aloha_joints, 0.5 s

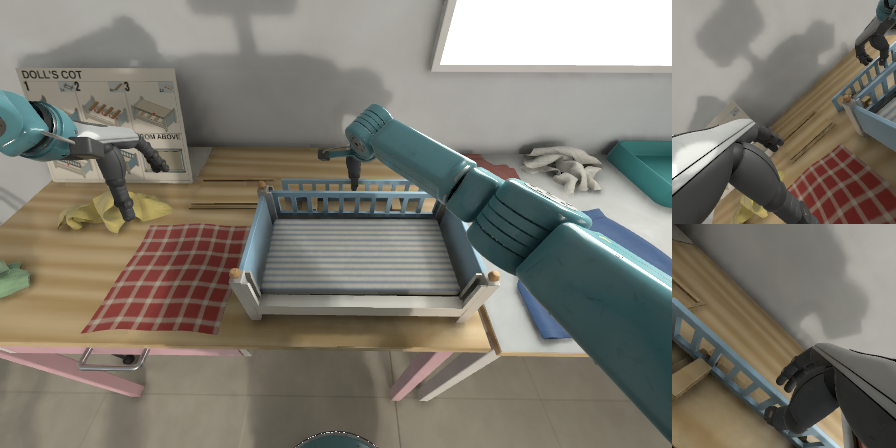R joints 82 1 -68 45 37 -64 46, 709 -46 859, -1 0 -100, 100 -1 -1, 33, tips 15 23 124, 21 71 125, 4 71 125. L joints 101 73 -80 120 68 -74 51, 511 320 1004, 1 0 -100, -100 -1 -1, 96, tips 15 12 123, 21 -106 124, 4 -107 126. Torso joints 246. Base. Head 0 49. Camera 172 0 1298, 66 0 -75, 0 -100 0
[1.767, 1.268, -1.397, 2.101, 1.178, -1.296, 0.883, 1.00, 0.015, 0.012, 0.123, 0.021, -0.106, 0.124, 0.004, -0.107, 0.126, 1.437, 0.018, -1.188, 0.780, 0.643, -1.121, 0.803, 0.34, 0.015, 0.023, 0.124, 0.021, 0.071, 0.125, 0.004, 0.071, 0.125, 0.246, 0.000, 0.000, 0.000, -0.001, 0.849]

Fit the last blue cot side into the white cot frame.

[1.767, 1.268, -1.397, 2.101, 1.178, -1.296, 0.884, 1.00, 0.015, 0.013, 0.124, 0.021, -0.106, 0.124, 0.004, -0.106, 0.126, 1.437, 0.018, -1.188, 0.780, 0.643, -1.121, 0.804, 0.18, 0.015, 0.030, 0.124, 0.021, 0.061, 0.125, 0.004, 0.063, 0.125, 0.246, 0.000, 0.000, 0.000, -0.001, 0.849]
